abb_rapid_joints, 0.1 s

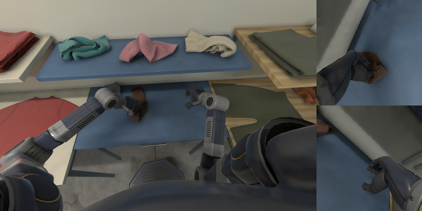R joints 52 -1 -32 112 19 -65 -25, 468 -268 883, 21 1 -98, 98 7 21, 42, tips 15 18 124, 21 75 125, 4 75 125, -13 76 122, -28 77 109. L joints 45 52 -93 99 49 -64 7, 446 72 861, -10 10 -99, -68 72 14, 0, tips 16 -41 124, 18 -58 124, 2 -51 127, -12 -48 122, -28 -85 110. Torso joints 617. Base. Head -10 58. Camera 101 -12 1463, 52 -9 -85, -17 -99 0
T_ROB_R: MoveAbsJ [52.1,-1.5,-32.1,111.9,19.0,-65.3,-25.2], vmax, fine, tool0;
T_ROB_R: g_MoveTo 42.2;
T_ROB_R: Set_thumb [14.8,18.2,124.2];
T_ROB_R: Set_index [21.1,75.4,125.2];
T_ROB_R: Set_middle [4.1,75.3,125.1];
T_ROB_R: Set_ring [-12.6,76.0,121.5];
T_ROB_R: Set_little [-27.6,77.4,109.3];
T_ROB_L: MoveAbsJ [45.3,52.3,-93.0,98.7,49.0,-64.2,7.3], vmax, fine, tool0;
T_ROB_L: g_MoveTo 0.0;
T_ROB_L: Set_thumb [16.4,-40.6,124.2];
T_ROB_L: Set_index [18.0,-57.9,124.4];
T_ROB_L: Set_middle [1.7,-50.6,126.7];
T_ROB_L: Set_ring [-12.1,-48.4,121.9];
T_ROB_L: Set_little [-27.8,-85.4,109.8];
Set_torso [616.7];
Set_base [0.0,0.0,0.0];
Set_head [-9.9,58.1];

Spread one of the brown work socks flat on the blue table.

T_ROB_R: MoveAbsJ [52.1,-1.5,-32.0,111.9,19.0,-65.3,-25.2], vmax, fine, tool0;
T_ROB_R: Set_thumb [14.8,18.1,124.2];
T_ROB_R: Set_middle [4.1,75.8,125.0];
T_ROB_R: Set_ring [-12.6,76.1,121.5];
T_ROB_R: Set_little [-27.5,77.4,109.3];
T_ROB_L: MoveAbsJ [38.8,53.5,-90.7,94.1,49.6,-66.1,8.8], vmax, fine, tool0;
T_ROB_L: Set_thumb [20.3,-77.3,103.2];
T_ROB_L: Set_index [19.5,-40.4,117.1];
T_ROB_L: Set_middle [5.6,-35.9,118.4];
T_ROB_L: Set_ring [-12.1,-48.6,122.0];
T_ROB_L: Set_little [-27.8,-85.5,109.8];
Set_base [0.0,0.2,0.0];
